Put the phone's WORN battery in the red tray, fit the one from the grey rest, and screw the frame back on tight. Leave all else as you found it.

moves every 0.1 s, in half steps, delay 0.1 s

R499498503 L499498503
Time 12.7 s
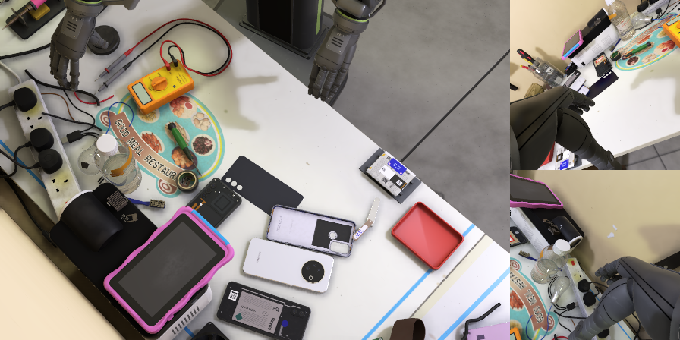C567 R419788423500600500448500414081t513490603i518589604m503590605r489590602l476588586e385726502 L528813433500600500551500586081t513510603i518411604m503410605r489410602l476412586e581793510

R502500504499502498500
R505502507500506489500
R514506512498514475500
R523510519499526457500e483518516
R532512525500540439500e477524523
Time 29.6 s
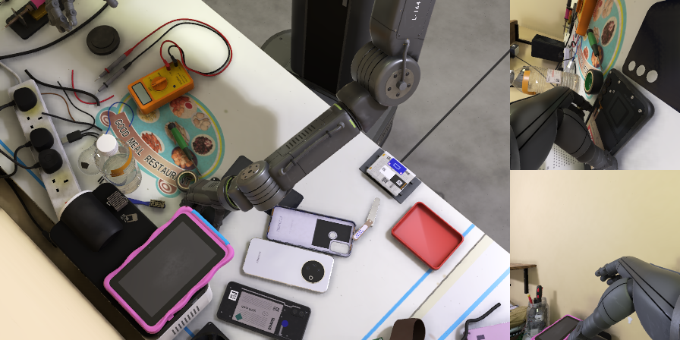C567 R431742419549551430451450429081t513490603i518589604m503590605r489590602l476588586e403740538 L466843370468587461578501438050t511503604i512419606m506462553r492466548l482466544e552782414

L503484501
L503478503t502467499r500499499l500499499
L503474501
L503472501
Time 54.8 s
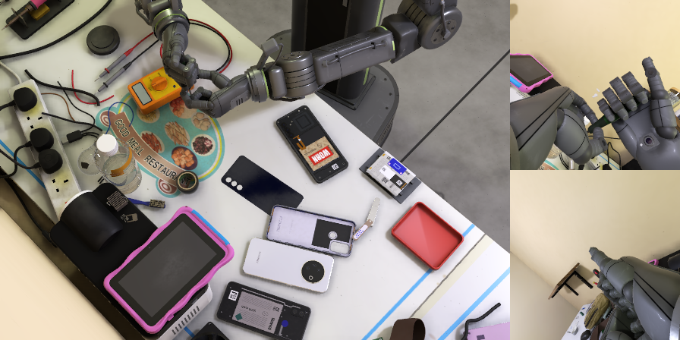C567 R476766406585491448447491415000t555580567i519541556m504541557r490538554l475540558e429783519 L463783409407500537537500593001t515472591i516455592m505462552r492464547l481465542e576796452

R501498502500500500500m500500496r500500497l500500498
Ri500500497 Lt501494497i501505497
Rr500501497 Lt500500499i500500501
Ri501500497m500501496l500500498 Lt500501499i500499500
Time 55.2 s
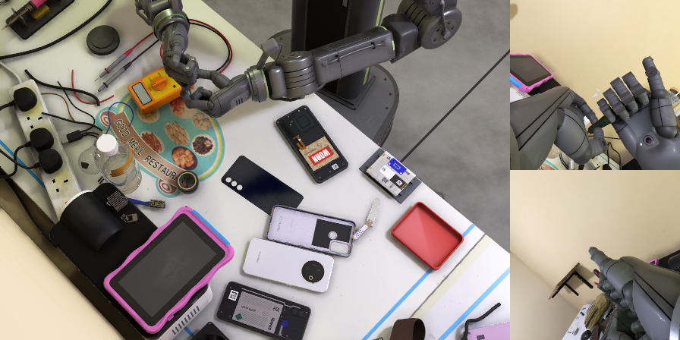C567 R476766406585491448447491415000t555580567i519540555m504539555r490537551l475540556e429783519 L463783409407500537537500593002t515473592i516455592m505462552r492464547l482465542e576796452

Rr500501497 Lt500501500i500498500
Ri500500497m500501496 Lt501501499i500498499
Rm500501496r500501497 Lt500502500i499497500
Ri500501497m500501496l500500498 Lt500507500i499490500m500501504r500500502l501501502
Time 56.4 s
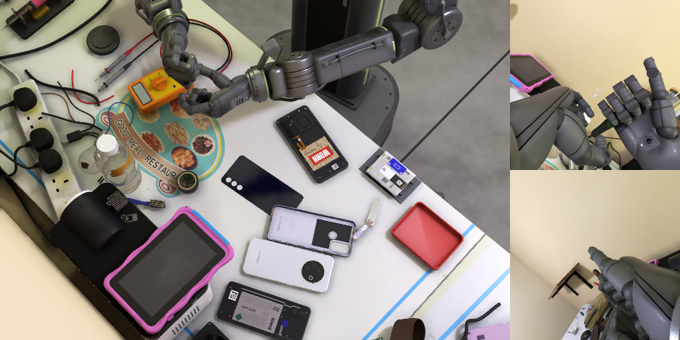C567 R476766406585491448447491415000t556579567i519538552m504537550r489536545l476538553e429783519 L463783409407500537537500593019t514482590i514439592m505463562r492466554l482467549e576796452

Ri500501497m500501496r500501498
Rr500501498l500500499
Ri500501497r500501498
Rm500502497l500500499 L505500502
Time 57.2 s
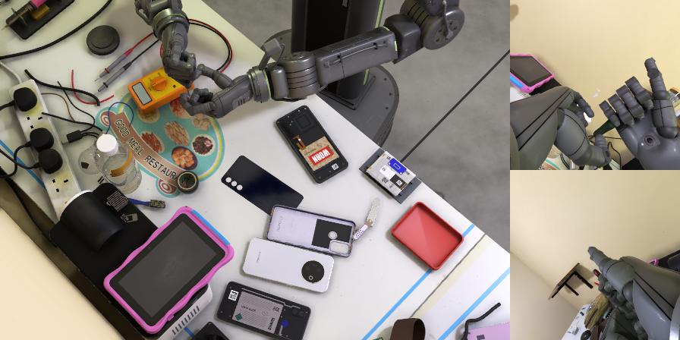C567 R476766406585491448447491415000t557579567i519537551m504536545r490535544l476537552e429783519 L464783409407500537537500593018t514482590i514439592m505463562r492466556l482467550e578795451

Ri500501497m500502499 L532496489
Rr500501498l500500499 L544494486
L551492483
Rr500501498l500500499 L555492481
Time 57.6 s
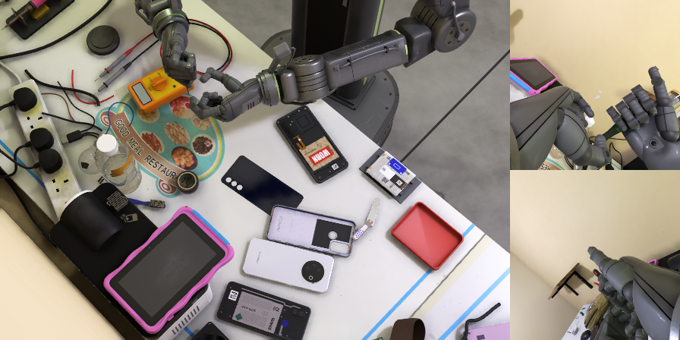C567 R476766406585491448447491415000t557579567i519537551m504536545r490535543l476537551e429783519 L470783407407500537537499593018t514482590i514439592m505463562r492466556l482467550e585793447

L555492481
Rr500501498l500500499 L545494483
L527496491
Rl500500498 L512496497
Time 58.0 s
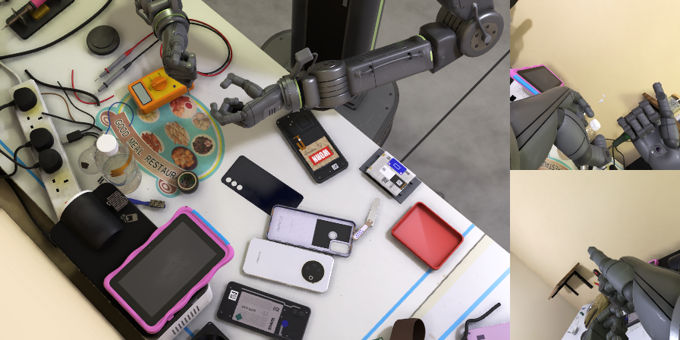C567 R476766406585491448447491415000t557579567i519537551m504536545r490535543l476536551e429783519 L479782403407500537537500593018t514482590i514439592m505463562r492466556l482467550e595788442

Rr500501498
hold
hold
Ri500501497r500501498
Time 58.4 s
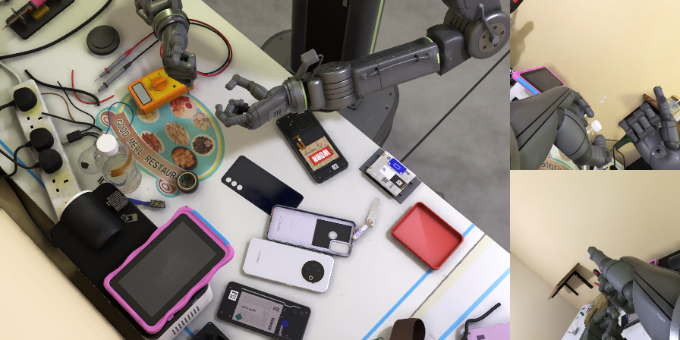C567 R476766406585491448447491415000t557579567i519537550m504536544r490535542l476536550e429783519 L479782403407500537537500593018t514482590i514439592m505463562r492466556l482467550e595788441

hold
B498503502
B494512508
B487525517
B481537526
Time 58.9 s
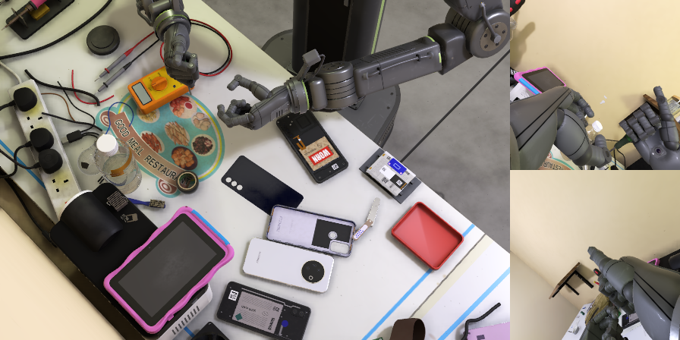C567 R479766406586491449449491415000t557579567i519537550m504536544r490535542l476536550e435783516 L483782402406500535535499594018t514482590i514439592m505463562r492466556l482467550e603788443

B476545532
B473550536
B471552537
R495500504 B472550535
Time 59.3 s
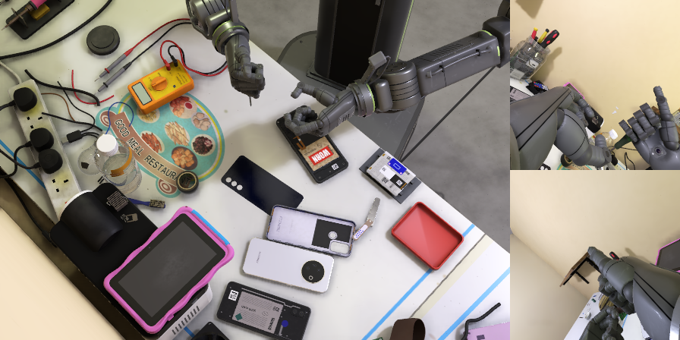C567 R514765400590491458457491410000t557579567i519537550m504536544r490535542l476536550e458783506 L518782397403499526526500597018t514482590i514439592m505463562r492466556l482467550e632788450

B476544531
B481535525
L494500500499500498500 B488524518
B494511508
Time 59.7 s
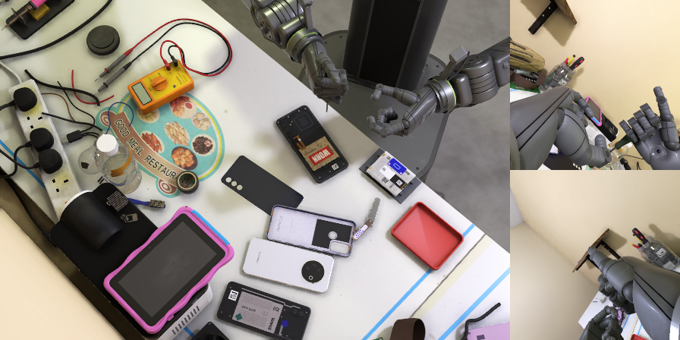C567 R544765399594492466465491407000t557579567i519537550m504536544r490535542l476536550e475783499 L548781396402499517517500598018t514482590i514439592m505463562r492466556l482467550e653788458

hold
hold
hold
hold
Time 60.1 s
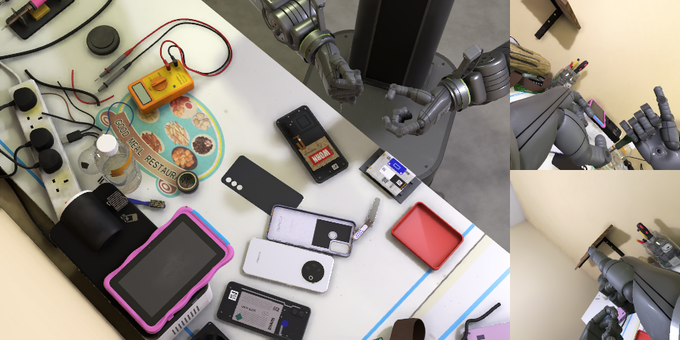C567 R544766399594491467466491406000t557579567i519537550m504536544r490535542l476536550e476783499 L548782397401500517517500599018t514482590i514439592m505463562r492466556l482467550e654788458

hold
hold
hold
hold
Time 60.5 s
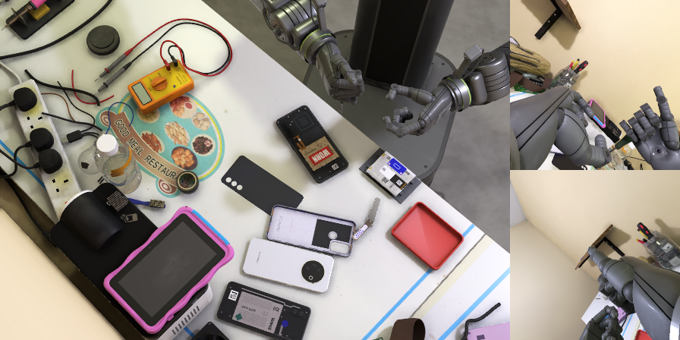C567 R545766399594491467466491406000t557579567i519537550m504536544r490535542l476536550e476783499 L549782397401500517517500599018t514482590i514439592m505463562r492466556l482467550e654788458

R499502503 L499502503
R501512502e500512500 L501512502e500512500
R503528503e500530500 L501528502e500530500
R501546502e500544500 L501546502e503544497
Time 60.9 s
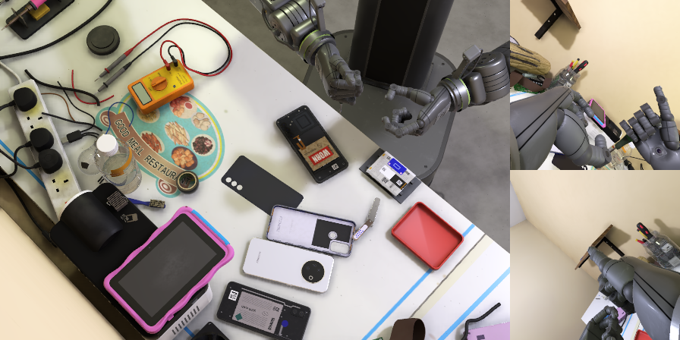C567 R545767399594491467466491406000t557579567i519537550m504536544r490535542l476536550e476785499 L549783397401500517517500599018t514482590i514439592m505463562r492466556l482467550e654789458

R501558502e497550499 L501560502e508546488
R501560502e497552499 L501560502e509546490
R501556502e500552500 L501556502e506548493
R501552502e500552500 L501550502e502550499
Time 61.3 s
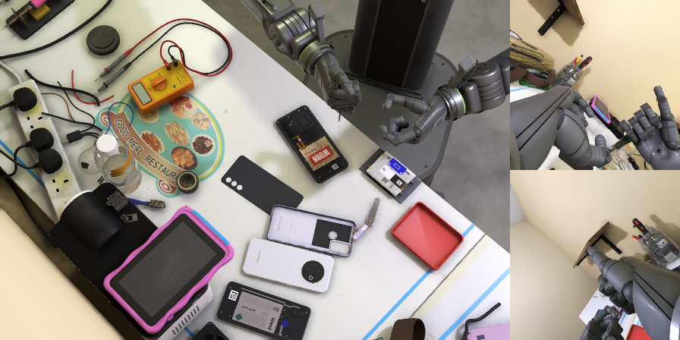C567 R545777399594491467466491406000t557579567i519537550m504536544r490535542l476536550e476794499 L549793396401500517517500599018t514482590i514439592m505463562r492466556l482467550e655798457

R499548503e500552500 L501548502e498552501
R501546502e499552498 L501548502e497554503
R501538502e501552497 L501540502e490560513
R501524502e501538497 L501524502e490544513
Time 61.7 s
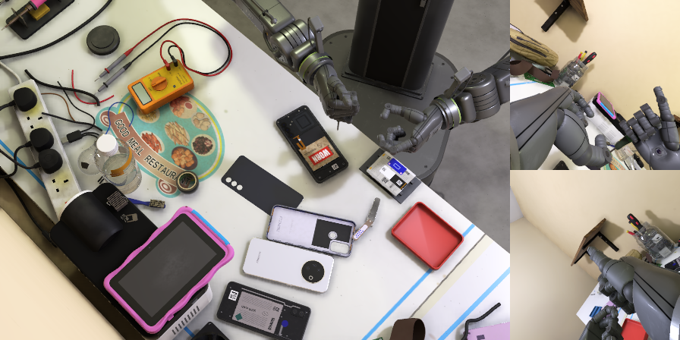C567 R545786399594491467466491406000t557579567i519537550m504536544r490535542l476536550e476803499 L549801397401500517517500599018t514482590i514439592m505463562r492466556l482467550e655807457

Le492524508
hold
hold
R468500522500508500500 L474494505486514493500t500499500i500502500
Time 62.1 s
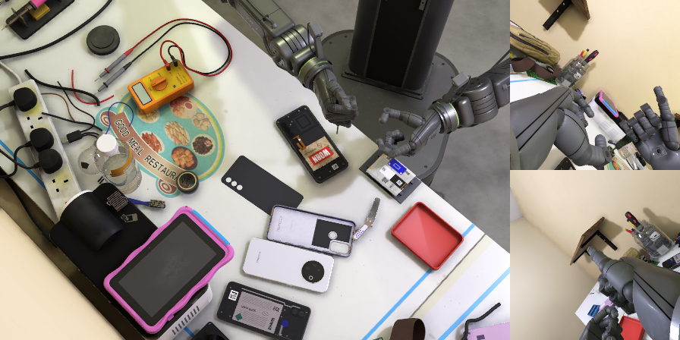C567 R545787399594491467466491406000t557579567i519537550m504536544r490535542l476536550e476805499 L549803397401500517517500599018t514482590i514439592m505463562r492466556l482467550e654810458

R436500544500518500500 L447488507473528483500t501495500i501505500
R410500559500524500500 L430486510463538479500i501505500
R404500566500526500500 L429490512459540476500i501505500
R404500566498526501500 L434494513456540477500t500498500i500504500e472468392
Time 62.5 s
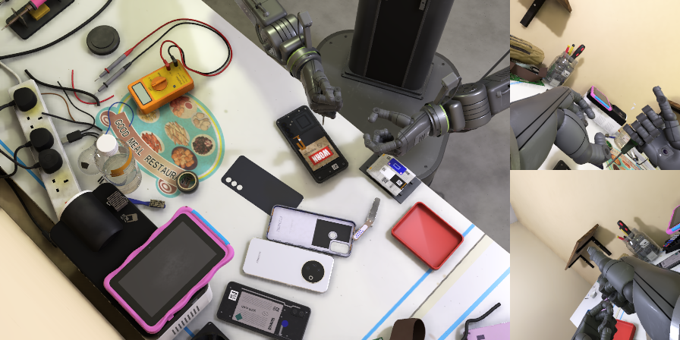C567 R534788406590492458457492410000t557579567i519537550m504536544r490535542l476536550e475803515 L540802398406512531532512594012t515478590i515444592m505463562r492466556l482467550e653806441

R406500565497526499500 L437498511456540477500e458476411
R406500565497526499500 L442500511454540478500t500498500
R408500565499526498500 L444504512455540480500t500501500
R413500561500524500500 L449506513453540481500t500496498i501507497m500500499r500500499l500500499
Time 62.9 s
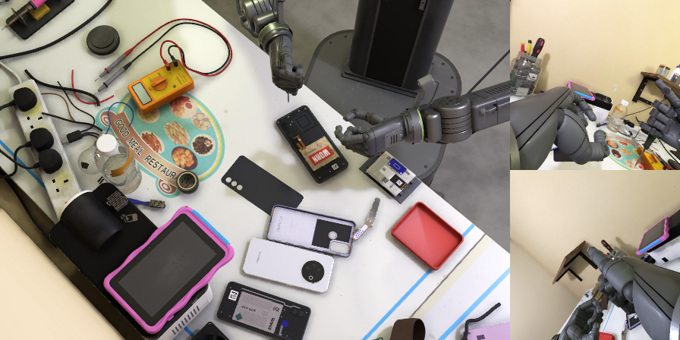C567 R517788416583491444444491418000t557579567i519537550m504536544r490535542l476536550e475796533 L530803400418534546555530578008t515476591i515447592m505464562r492466556l482467550e645803428

R421500555500522500500 L453510511453538481500t500499500i500501500m500500501r500501500l501500500
R426500551498522501500 L457514507451538482500t500496499i500503499m500500499
R432502546497520499500 L459518506451536482500t500500501i499497501m500500501
R453500533497514499500 L463520505451536482500
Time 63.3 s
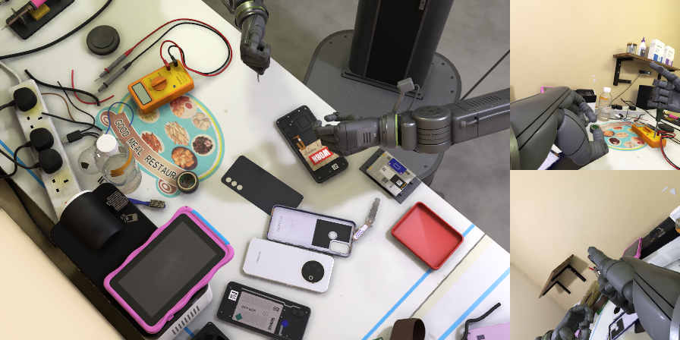C567 R503788426575492434433491426000t557579567i519537550m504536544r490535542l476536550e476789546 L522806402434556550575541552004t515473590i515450591m505464562r492467555l483467550e635800420

L467522503451536482500
L470526500451536482500i500499500
L471528499451534482500
L474532496451534482500
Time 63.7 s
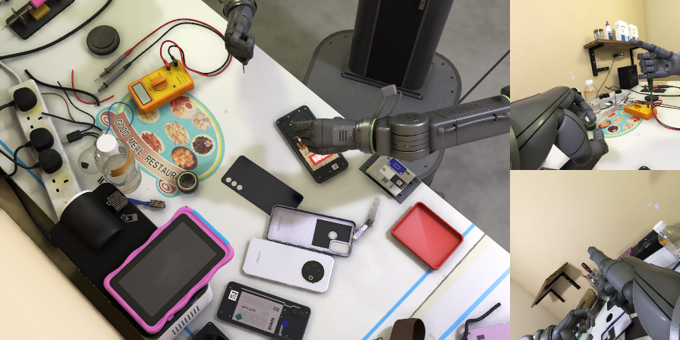C567 R498788428571491431430491429000t557579567i519537550m504536544r490535542l476536550e477787548 L516811402452576543587543522006t514474591i515447592m505464563r492467556l483467550e625796413

L475534493451534482500
L478538490451534482500
L479540487451534482500
L482544484451534482500
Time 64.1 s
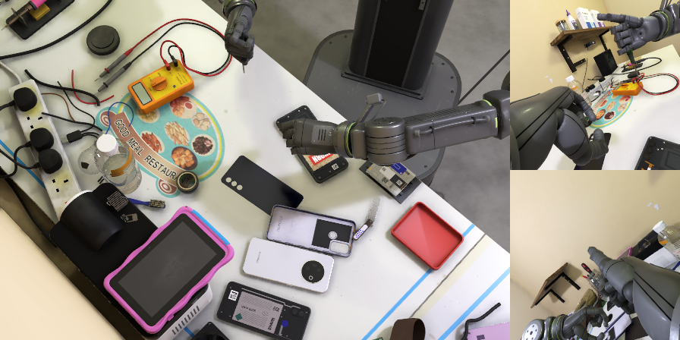C567 R498788428571491431430491429000t557579567i519537550m504536544r490535542l476536550e477787548 L512818401468591527593535491006t514474591i515447591m505464563r492467556l483467550e616791409

L486544482453532481500
L490530487466522486500
hold
L501504497
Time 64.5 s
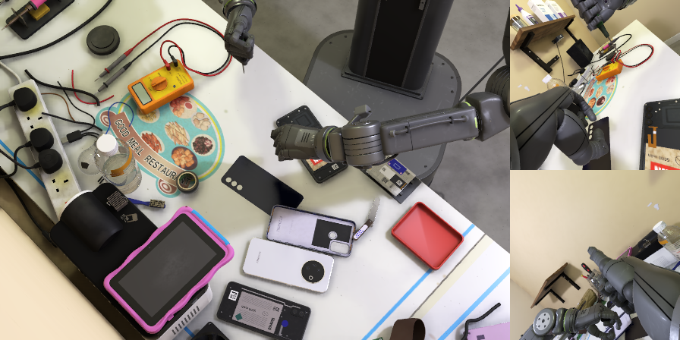C567 R498788428571491431430491429000t557579567i519537550m504536544r490535542l476536550e477787548 L509825397480598508592521468006t514474591i515447591m505464563r492467556l483467550e609788407

L503500501
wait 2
Lt500500501i499499502
Lt500506507i498492509
Lt500519513i498478513
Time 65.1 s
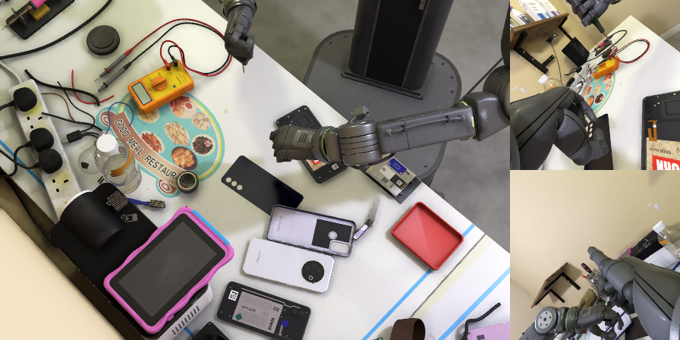C567 R498788428571491431430491429000t557579567i519537550m504536544r490535542l476536550e477787548 L509825397481598507592520468007t514475591i514446593m505464563r492467556l483467550e609788407

Lt500527512i498470509
Lt499529505i500475503
Lt498518500i501486499
Lt499509498
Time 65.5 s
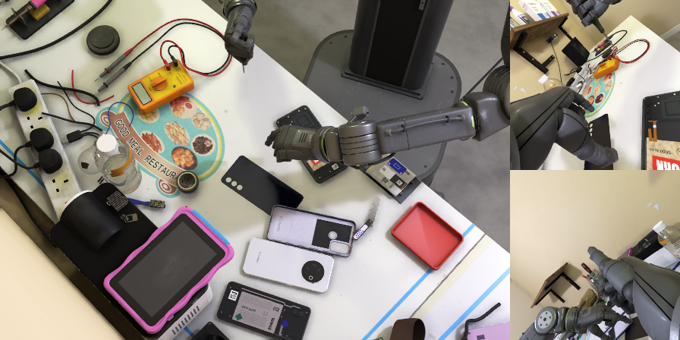C567 R498788428571491431430491429000t557579567i519537550m504536544r490535542l476536550e477787548 L509825397481598507592520468055t514506605i512413604m505464563r492467556l483467550e609788407

Lt499503499
hold
R517508499500496500500 L504510516t500491501i500505501
R548524495500488500500 L511530541t500484501i500511501
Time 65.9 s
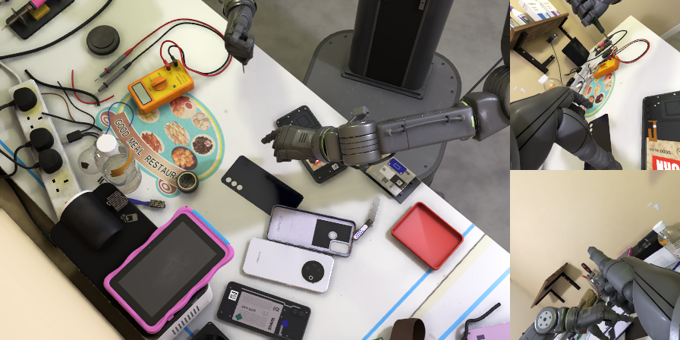C567 R498788428571491431430491429000t557579567i519537550m504536544r490535542l476536550e477787548 L509825397481598507592520468060t513510603i513411604m505464563r492467556l483467550e609788407

R574540491500480500500 L514550566t500485501i500514501
R587546490500474500500 L517560577t500488500i500513500
R591548490501474502500 L515550567t500488500i500513500
R591548490501472502500 L510530544t500487500i500513500
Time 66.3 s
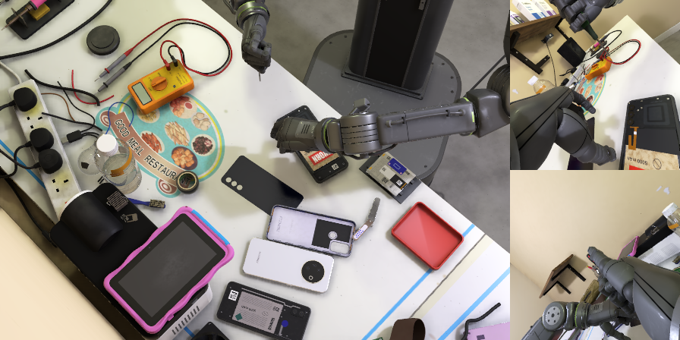C567 R510795427579490439438491422000t557579567i519537550m504536544r490535542l476536550e474791541 L512834407481598507592520468034t513492605i513428605m505464563r492467556l483467550e613794411

R591550490501472502500 L506512519t500489500i500512500
R591550490501472502500 Lt500492500i500512500
R575540492501478502500 Lt500494500i500505500
R546524496501486502500 Lt501491498i501510498m500500499r500499499l500500499
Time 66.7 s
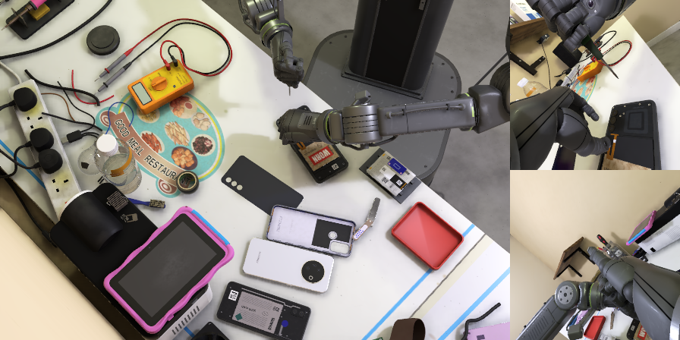C567 R526804425587490452451491413000t557579567i519537550m504536544r490535542l476536550e473796532 L512836411481598507592520468013t513479605i513443605m505464563r492467556l483467550e614795412

Lt500499500i500502500r500499500l499500500
Lt500499500i500501500
Lt501484495i502515495m500500499r500500499l500500499
Lt499499500i499500500m500500501r499500500l501500500
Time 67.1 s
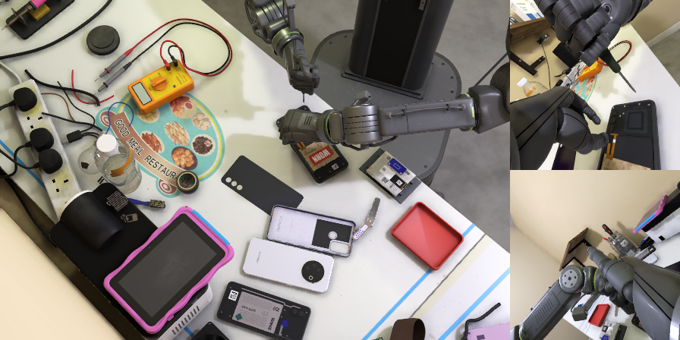C567 R530806425589491456455491411000t557579567i519537550m504536544r490535542l476536550e472796530 L512836411481598507592520468007t513475604i514448605m505464562r492466555l482467550e614795412

Lt500493498i500506498m500499500
Re488494492 Lt499507502i498492502m500500501r500500501l500500501
Re475486482 Li499495502
Re462476472
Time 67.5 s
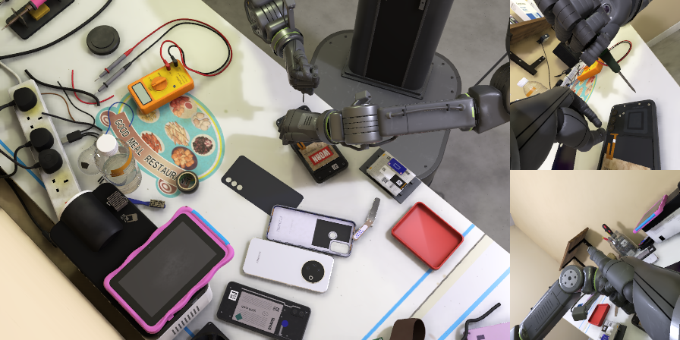C567 R529806425589491456455491411000t557579567i519537550m504536544r490535542l476536550e470795529 L512836411481598507592520468001t513470603i513451604m505463562r492466555l482467550e614795412

Re457472464
Re454468458
R502500499500506500500e467478468
R500500489500534500500e529526512
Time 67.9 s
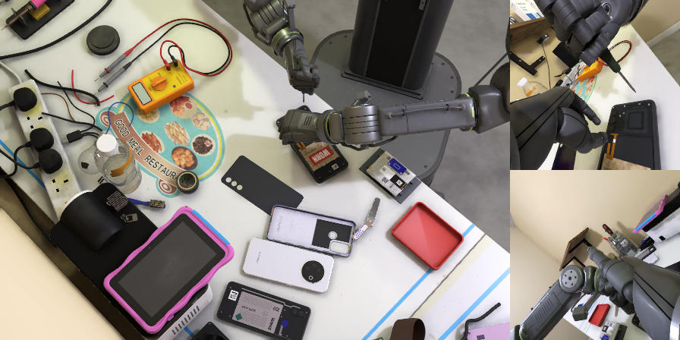C567 R530806425589491456455491411000t557579567i519537550m504536544r490535542l476536550e463790523 L512836411481598507592520468006t512474604i513448606m505464563r492466556l482467550e614795412

R499502481500562500500
R493504477500584500500
R486506478502592499500
R480510478502596499500
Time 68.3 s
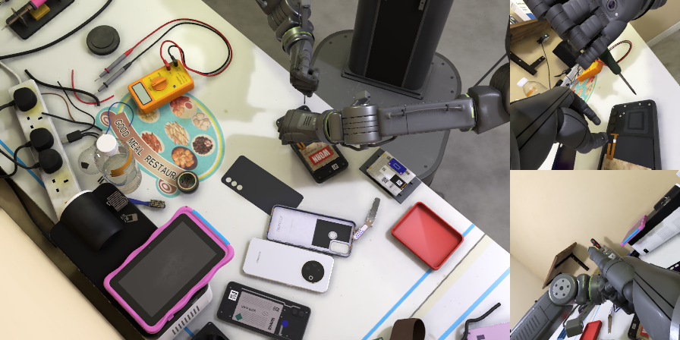C567 R528806420569490428427490432000t557579567i519537550m504536544r490535542l476536550e486804533 L512836411481598507592520468006t512474604i513448606m505464563r492466556l482467550e614795412

R476512480504596498500e694562507
R476510484502596499500e665548474
R473508487502596499500e628540442
R473506492500596500500e613532424
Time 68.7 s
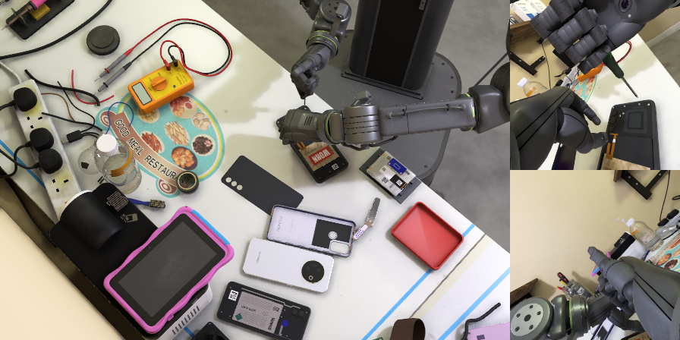C567 R522808416520490402402491481000t557579567i519537550m504536544r490535542l476536550e514814530 L512836411481598507592520468006t512474604i513448606m505464563r492466556l482467550e614795412

R474506496502590499500e611524419
R481504501500572500500e595512432
R488504503500550500500
R493504503500528500500
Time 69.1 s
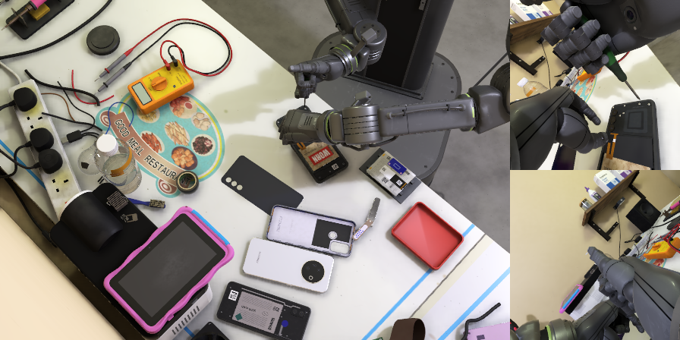C567 R517809415472491404405491529000t557579567i519537550m504536544r490535542l476536550e530817519 L512836411481598507592521468006t512474604i513448606m505464563r492466556l482467550e614795412

hold
R499500503
hold
hold
